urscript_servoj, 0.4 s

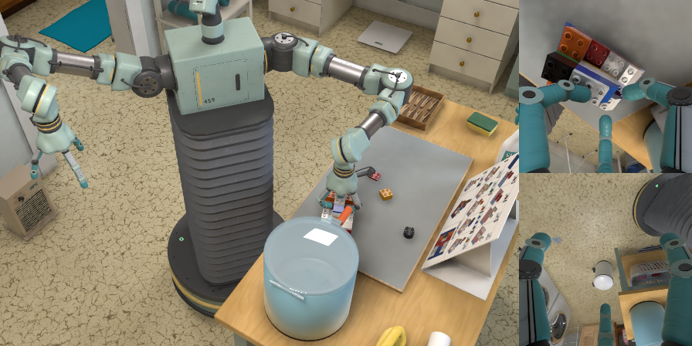R joints 6 114 9 109 -102 118 71, 319 -478 339, 0 0 -100, 0 100 0, 142, tips 0 -82 147, 71 41 147, -71 41 147. L joints 88 51 -96 109 -125 101 59, 460 262 96, -1 1 -100, 85 52 0, 44, tips 0 31 132, 24 -14 130, -27 -15 132. Torso joints 403. Base. Camera 1474 -262 1426, -66 18 -73, 28 96 -1
servoj([0.1131, 1.9909, 0.1490, 1.8938, -1.7805, 2.0631, 1.2328]) # right
rq_move(0) # right
set_thumb([0.000, -0.082, 0.147]) # right
set_index([0.071, 0.041, 0.147]) # right
set_middle([-0.071, 0.041, 0.147]) # right
servoj([1.5383, 0.8909, -1.6767, 1.9094, -2.1764, 1.7664, 1.0275]) # left
rq_move(176) # left
set_thumb([0.000, 0.031, 0.132]) # left
set_index([0.024, -0.014, 0.130]) # left
set_middle([-0.027, -0.015, 0.132]) # left
set_torso([0.403])
set_base([0.000, 0.000, 0.0000])

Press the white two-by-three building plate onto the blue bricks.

servoj([0.1337, 1.9885, 0.1382, 1.9011, -1.7841, 2.0708, 1.2307]) # right
servoj([1.5880, 1.0194, -1.6573, 1.9659, -2.1637, 1.8107, 1.0302]) # left
rq_move(165) # left
set_thumb([0.000, 0.032, 0.132]) # left
set_index([0.029, -0.017, 0.135]) # left
set_middle([-0.028, -0.016, 0.132]) # left
set_base([0.000, 0.000, 0.0001])
